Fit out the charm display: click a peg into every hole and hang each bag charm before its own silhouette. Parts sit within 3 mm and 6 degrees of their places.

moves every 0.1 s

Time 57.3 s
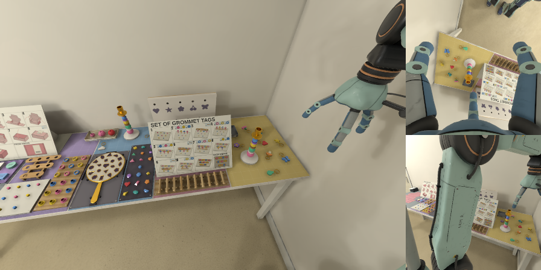C545 R595577333500600501400500501142t500418647i571541647m429541647e560514253 E501544

hold
E490501
E465504
E435507
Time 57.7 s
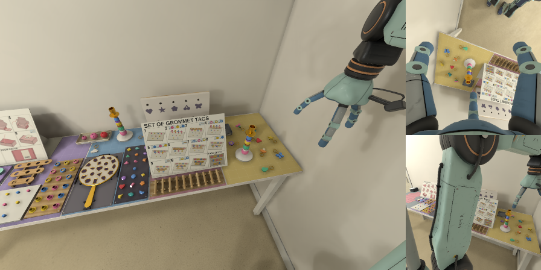C545 R586577340499600501400500493142t500418647i571541647m429541647e558514258 E496545

E414509
E414509
E436507
hold
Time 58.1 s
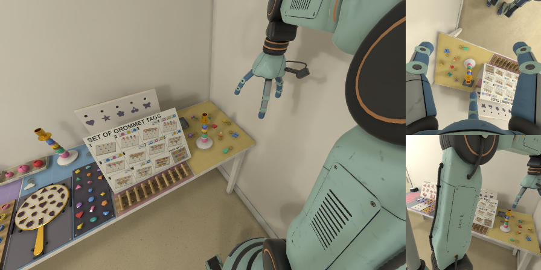C547 R546576362499600501408500461142t500418647i571541647m429541647e545513275 E477547

hold
hold
hold
hold
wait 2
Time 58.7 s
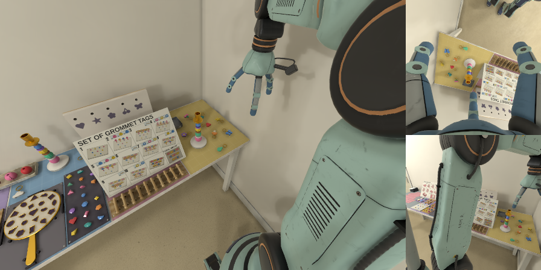C547 R541576363499600501409500458142t500418647i571541647m429541647e544513276 E475547

R500496500
R500490501e500490500
R500486501e501483500
R499488502e501482499
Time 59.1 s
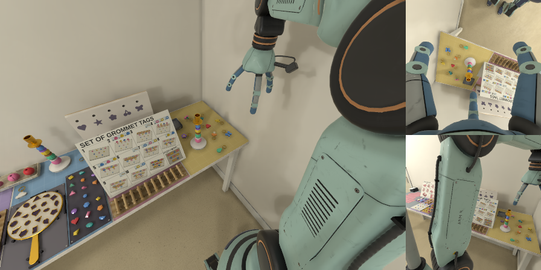C547 R541575364499600501409500458142t500418647i571541647m429541647e544514277 E475547

R499500501
hold
hold
hold
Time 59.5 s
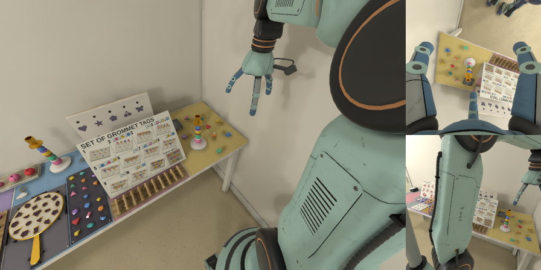C547 R541576364499600501409500458142t500418647i571541647m429541647e544512277 E475547

hold
hold
B501502500
B503505501
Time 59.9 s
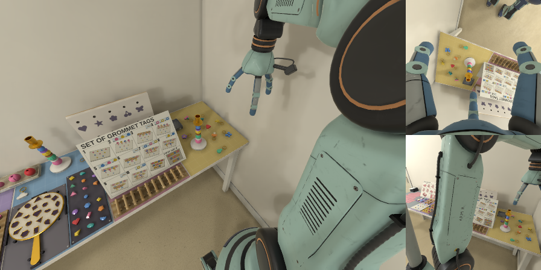C547 R541576364499600501409499458142t500418647i571541647m429541647e544513277 E475547

B506509503
B509513504
B511517504
B513520504
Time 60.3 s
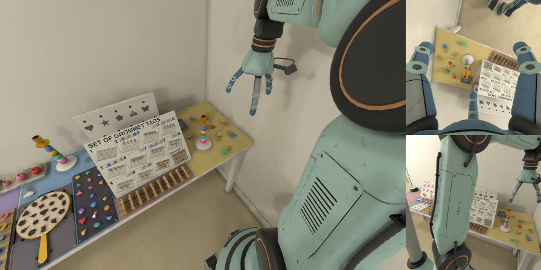C547 R541576364499600501409499458142t500418647i571541647m429541647e545512276 E475547

B515523506
B517525507
B519528507
B520531507
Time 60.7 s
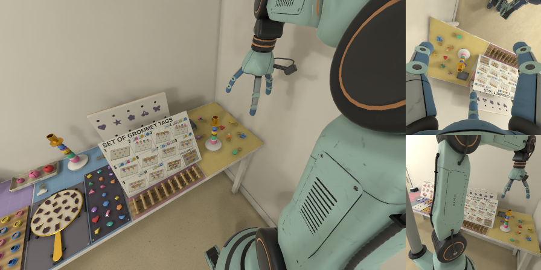C547 R541576364499600501409499458142t500418647i571541647m429541647e546512276 E475547

B522533508
B523535509
B524537510
B524537510
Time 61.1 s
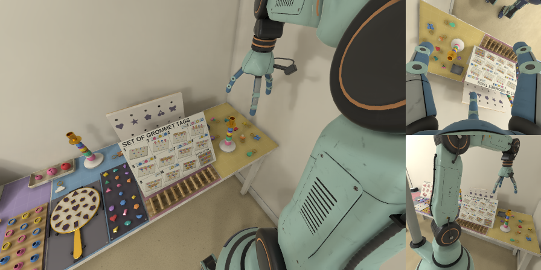C547 R541576364499600501409500458142t500418647i571541647m429541647e547512276 E475547

B525538510
B525538509
B525538509
B525538510
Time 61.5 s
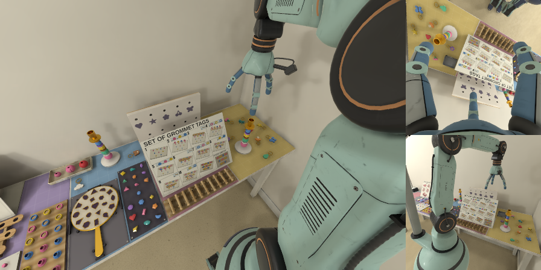C547 R541576364499600501409500458142t500418647i571541647m429541647e547512276 E475547

B525538510
B524536509
B523535509
B521533508
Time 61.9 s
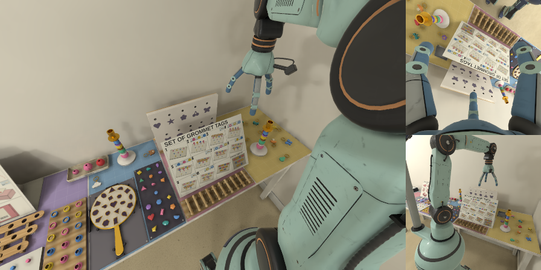C547 R541576364499600501409500458142t500418647i571541647m429541647e546512276 E475547

B520531508
B519529507
B518527507
B515523506
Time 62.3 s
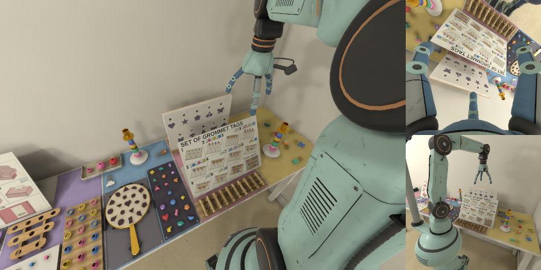C547 R541576364499600501409500458142t500418647i571541647m429541647e544512277 E475547

B513520505
B511517504
B509513503
B506509502
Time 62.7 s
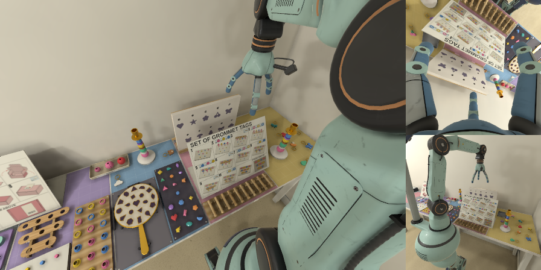C547 R541576364499600501409500458142t500418647i571541647m429541647e545512277 E475547

B504506502
hold
hold
hold
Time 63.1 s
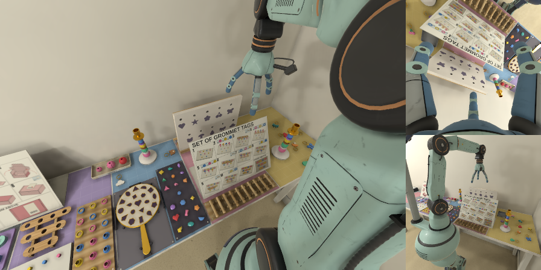C547 R541576364499600501409500458142t500418647i571541647m429541647e544512277 E475547

R499504501499504500500t500505500i495497500m505497500
R497509503498509499500t500512500i490494500m510494500
R496513505498512498500i490494500m510494500
R496515505498513498500t500509499i491495499m509495499
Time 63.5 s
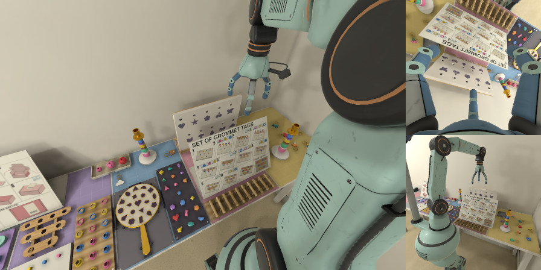C547 R540580365501600498404500471124t500429647i561535647m439535647e544513279 E475547

R496515504498514498500t500506500i491495500m509495500
R496515504497514497500t500506500i490495500m510495500
R496515505497514497500t500506500i490494500m510494500
R496515505498514498500t500507500i490494500m510494500
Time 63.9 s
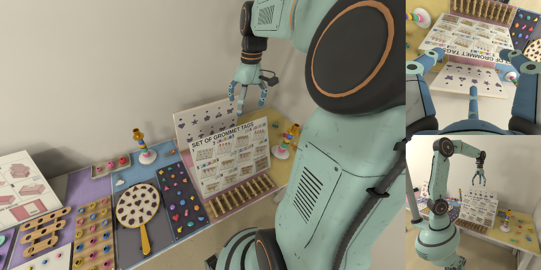C547 R538587367504600493400503492102t500437647i549529647m451529647e543515285 E475547

R496515505499514498500t500507500i490494500m510494500
R496515504498514497500t500508500i490494500m510494500
R496515504498514497500t500508500i490494500m510494500
R496515504498514497500t500509500i490494500m510494500
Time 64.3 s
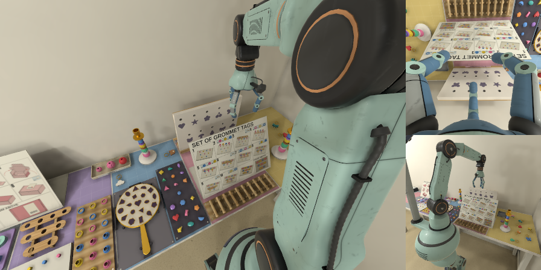C547 R537593369506599489401508513078t500447647i538522647m462522647e542516290 E475547

R496515504498514497500t500509500i489494500m511494500
R496515504499514497500t500511500i489494500m511494500
R496515504499514496500t500512500i489494500m511494500
R496514503499514496500t500512500i494496500m506496500
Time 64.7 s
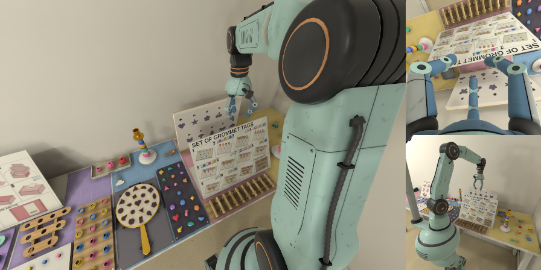C547 R535600370509598485407513534050t500460647i526515647m474515647e540519295 E475547

R496515503499514497500t500512500i495497500m505497500
R496515504499514497500t500512500i496498500m504498500
R496515504498514496500t500503499i495497498m505497498
R496514503498514496500t500511495i483490492m517490492
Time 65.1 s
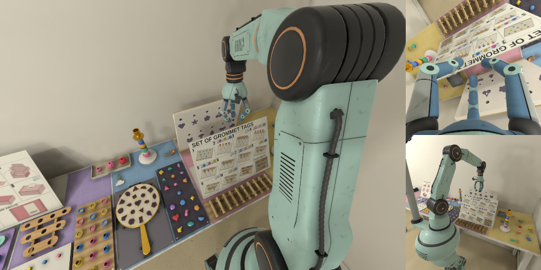C547 R533607372510598481417519553034t500471646i520512646m480512646e539522301 E475547

R497514503499514496500t500503499i496498498m504498498
R497514502499514496500t500512497i488493495m512493495
R497515502499513496500t500498503i508505504m492505504
R497514502499513496500t500499501i503502502m497502502
